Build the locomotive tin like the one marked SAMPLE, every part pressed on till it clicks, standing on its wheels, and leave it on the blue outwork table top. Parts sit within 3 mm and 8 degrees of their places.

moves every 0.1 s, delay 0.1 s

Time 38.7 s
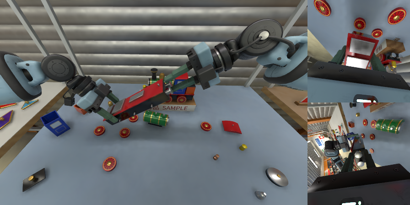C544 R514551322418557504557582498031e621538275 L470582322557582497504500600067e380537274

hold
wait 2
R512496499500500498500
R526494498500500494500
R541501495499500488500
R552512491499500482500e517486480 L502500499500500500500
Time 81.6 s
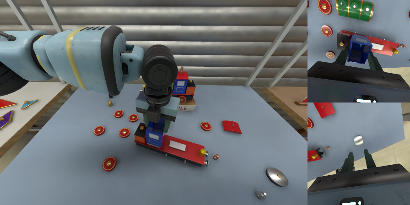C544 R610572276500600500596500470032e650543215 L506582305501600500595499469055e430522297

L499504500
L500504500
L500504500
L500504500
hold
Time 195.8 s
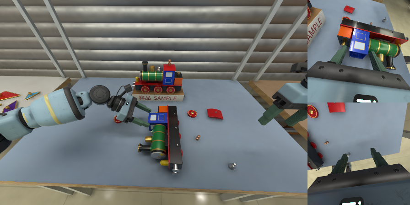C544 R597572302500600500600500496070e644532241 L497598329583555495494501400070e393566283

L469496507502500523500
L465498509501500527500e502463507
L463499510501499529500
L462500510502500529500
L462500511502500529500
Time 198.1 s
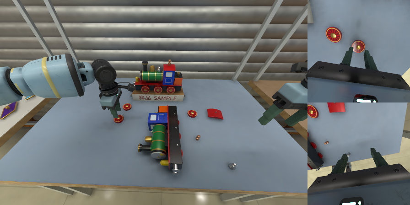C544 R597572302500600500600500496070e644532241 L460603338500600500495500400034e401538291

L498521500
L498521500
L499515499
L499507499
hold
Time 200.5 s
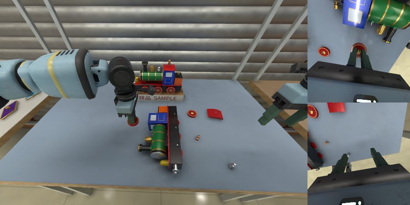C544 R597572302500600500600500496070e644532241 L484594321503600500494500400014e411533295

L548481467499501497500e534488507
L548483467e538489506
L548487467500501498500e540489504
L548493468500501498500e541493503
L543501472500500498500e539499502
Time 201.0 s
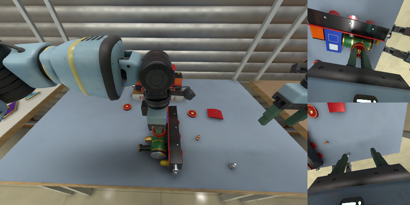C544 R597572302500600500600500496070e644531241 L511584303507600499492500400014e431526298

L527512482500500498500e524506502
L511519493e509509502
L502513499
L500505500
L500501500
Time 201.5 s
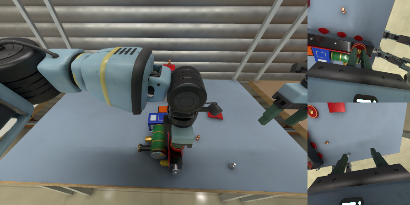C544 R597572302500600500600500496070e644531241 L524589295509600499492500400014e443528299

hold
hold
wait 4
L500500501
hold
hold
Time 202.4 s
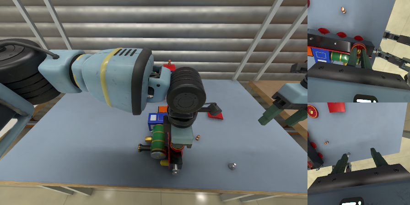C544 R597572302500600500600500496070e644532241 L524589295509600499492500400014e443529299

hold
L501501502
L502502503
L502503502
L501504501
L501504501
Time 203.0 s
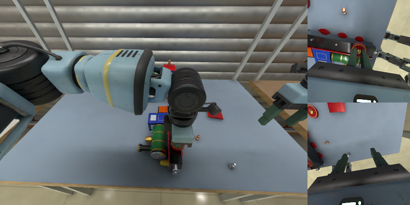C544 R597572302500600500600500496070e644532241 L524590296509600499492500400014e443529299

L500504500
L500505500
L500506500
hold
hold
hold
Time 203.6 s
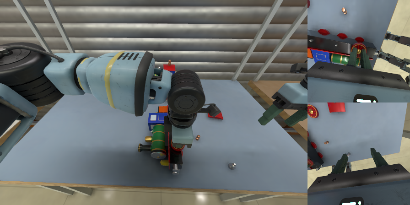C544 R597572302500600500600500496070e644532241 L525591297509600499492500400013e443530300

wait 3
L500502500
L499499500
L499498499
hold
L500501499
L501503500
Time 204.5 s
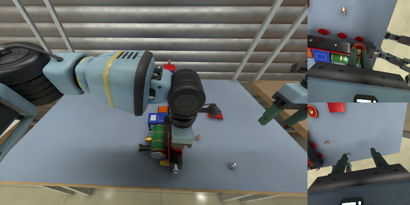C544 R597572302500600500600500496070e644532241 L524591296509600499492500400013e443530299

L501505500
L500505500
hold
L500501500
hold
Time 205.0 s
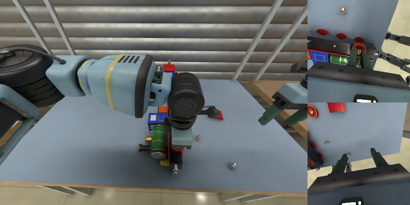C544 R597572302500600500600500496070e644532241 L525593296509600499492500400013e444531300

hold
L500502500
L500505500
L501506500
L500508500
L500511500
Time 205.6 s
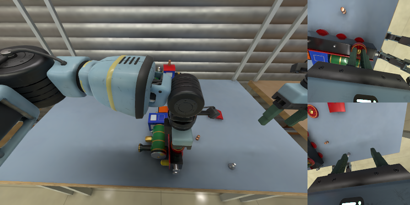C544 R597572302500600500600500496070e644532241 L525593296509600500492500400014e444532300

L501514500
L501516500
L500518500
hold
L500517500
L499511500e499503501
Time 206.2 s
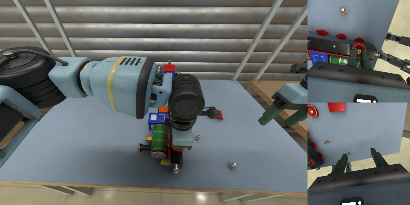C543 R597572302500600500600500496070e644532242 L525594297509600500492501400014e444532300

L499505500e498500500
L499501500e497499500
L499497500e500496499
hold
L500497500500500500500
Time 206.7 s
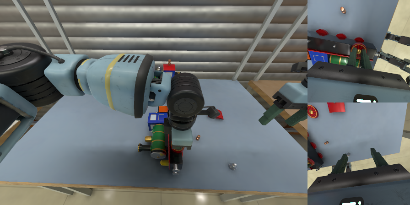C544 R597571302500600500600500496070e644531241 L525592296510600499492500400014e443530299

hold
hold
hold
L500501500501500500516
L500502500
hold
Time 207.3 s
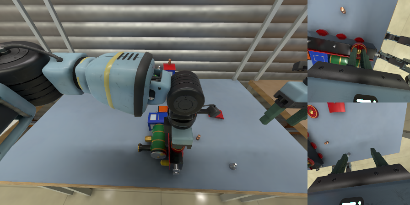C544 R597571302500600500600500496070e644531241 L525592296510599498492499400015e443530299

hold
hold
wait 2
L496494505500498500500
L490487511500496501500
L479489522499492501500
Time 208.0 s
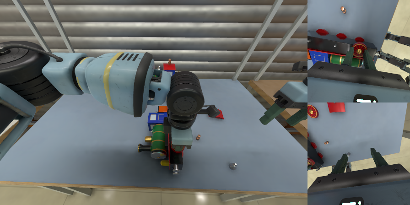C544 R597571302500600500600500496070e644531241 L524591296510600499493500400030e442529299

L469496533499488502500
L464501540499486502500
L464503541499485502500e475502498
L463503542499485502500e476502497
L463503541499485502500e479503497
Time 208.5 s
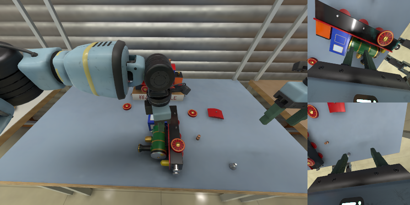C544 R597571302500600500600500496070e644531241 L508589314507600499515498401030e430529298

L463505541500485502500e482503497
L464505541500486502500e487503498
L464506541500485502500e488505498
L464507541500485502500e494506500
L463508541500485502500
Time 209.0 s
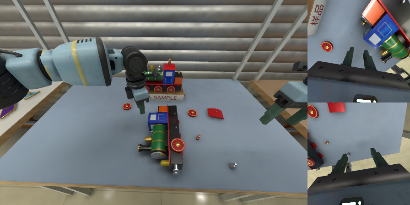C544 R597571302500600500600500496070e644531241 L488591336504600499542498409030e420532297

L464509540500486502500
L466509538501486502500
L471512534501487502500
L482516522501492502500
L493518509501497501500
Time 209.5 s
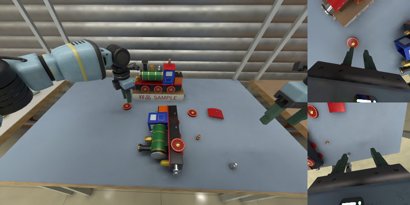C544 R597571302500600500600500496070e644531241 L470596355501600499563499423030e420536298

L499512502
hold
hold
hold
hold
L498510499500500500504e500502501
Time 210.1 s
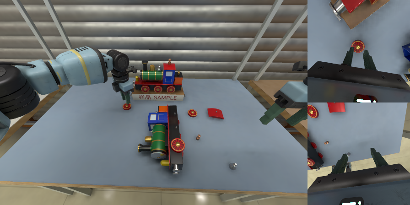C544 R597571302500600500600500496070e644531241 L467601359500600500567500426030e421539298

L497519499e498507500
L498522499e500508501
L499519499
L500511500
hold
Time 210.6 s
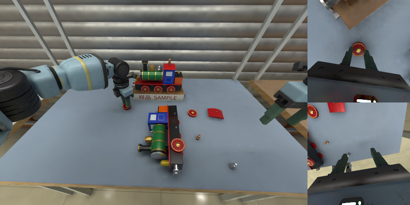C544 R597571302500600500600500496070e644531241 L466610359500600500567500426034e421542298

hold
hold
L500502500500500500466
hold
hold
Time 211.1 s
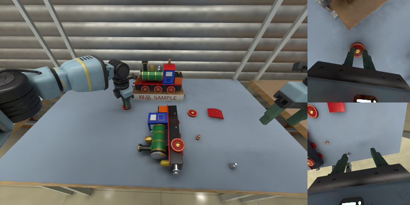C544 R597571302500600500600500496070e644531241 L466610359500600500567500426019e421543298

hold
hold
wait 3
L502490499500502500500
L507477495500504500500
L519467485500509499500
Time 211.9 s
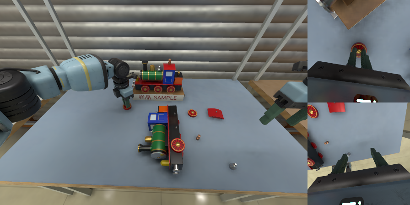C544 R597571302500600500600500496070e644531241 L467607359500600500565500424014e421542298

L531467475499514498500
L539469469499517498500e505481499
L543473466500517498500e509483500
L544477465500517498500e512485500
L544479464500517498500
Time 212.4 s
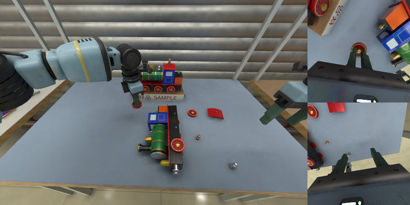C544 R597571302500600500600500496070e644531241 L485591344503600500542499409014e422533298

L545482464500517498500
L546483463500517498500
L547486463500517498500e527490501
L546490464501516497500
L545498465501516497500
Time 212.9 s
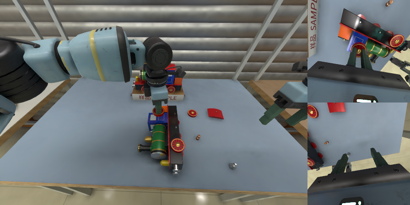C544 R597571302500600500600500496070e644531241 L511582324506600499511499401014e434527298

L539506469501514498500
L525514480500510499500
L511520493500505499500e508507501
L502515499e501505501
hold
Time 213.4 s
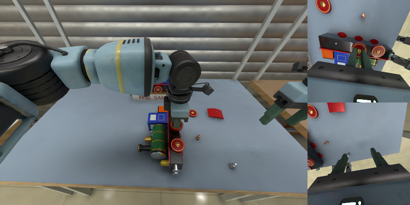C544 R597571302500600500600500496070e644531241 L525587313509600499492500400014e445529299

hold
L500500500
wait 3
L500501501
L500502502
L500503502
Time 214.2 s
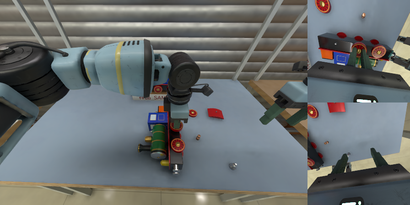C544 R597571302500600500600500496070e644531241 L525588313509600499492500400014e445530299

L501504501
L501504500
L500504500
L500505500
L500505500
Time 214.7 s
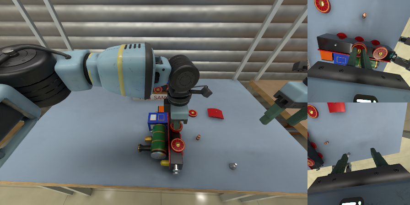C544 R597571302500600500600500496070e644531241 L525590313509600499492500400014e445531299

L501503500
hold
L500500500
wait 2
L500502500
L501505500
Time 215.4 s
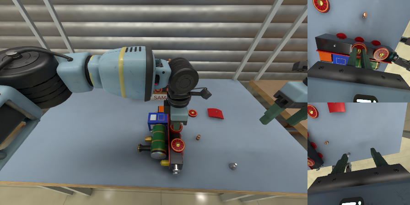C544 R597571302500600500600500496070e644531241 L525592313509600499492500400014e445532299

L501506500
L501509500
L501511500
L501514500
L501516500
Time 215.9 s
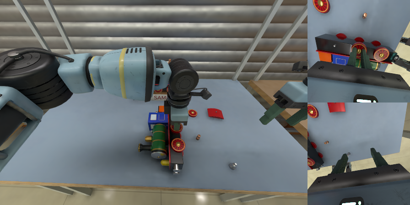C544 R597571302500600500600500496070e644531241 L526592314510600500492500400014e446532300

L501518500
L500518500
L500517500
L500511500
L499505500
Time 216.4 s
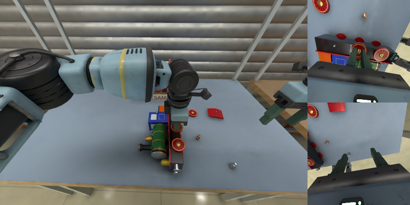C543 R597571302500600500600500496070e644531241 L526592314510600500493500400014e446533300

L499501500
L499497500
hold
L500497500
hold
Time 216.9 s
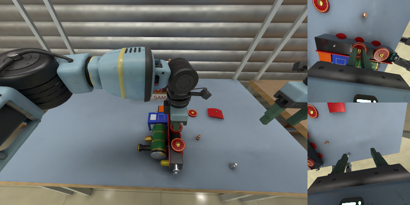C544 R597571302500600500600500496070e644531241 L525592313509600499492500400014e445533300

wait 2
L500500500500500500516
L500502500
hold
L500502500
hold
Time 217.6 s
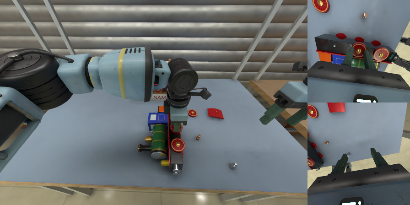C544 R597571302500600500600500496070e644531241 L525592314510600499492500400030e445533300

hold
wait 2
R492504508500503500464 L493492500e494492499
R483509517500506500500 L483485500500500501500e485486498
R474513527500508500500 L467483500
R469517533500510500500 L453486499500500501500
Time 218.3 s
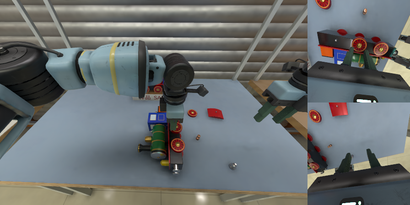C544 R592574306500600500600500490040e642530245 L520588313509600499492500400030e442530299

R465519537500512500500 L445487499500500501500
R463520539500513500500 L442489498499500502500e448493489
R463521539500513500500 L442490498499500502500e448493485
R464521538501512500500 L443490498500500502500e450495482
R464522538501512500500 L442491498500500502500e450500479
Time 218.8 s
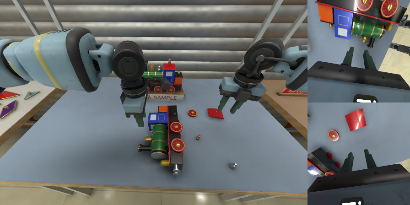C544 R572585327500600499595500468034e627529267 L490582312507600499492500400030e415526294

R465522537501513500500 L443491498500500502500e453500476
R467524536501512500500 L442491499e456500473
R471524532501511500500 L442491499499500502500
R481524520500507500500 L442491498
R492522508500503500500 L442491498500500502500
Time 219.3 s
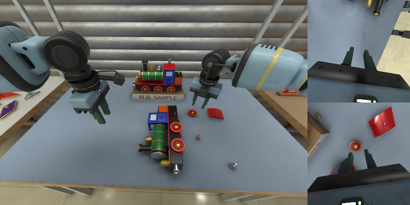C544 R554597345500600499586500448034e606534285 L458577311504600499492500400030e390526280

R500512502501501500500 L444491498e466505465
L443491498500500502500e471506466
L445492499500500502500e475508468
L449494499500500502500e480507471
R500500500 L460495499500500502500e486503477
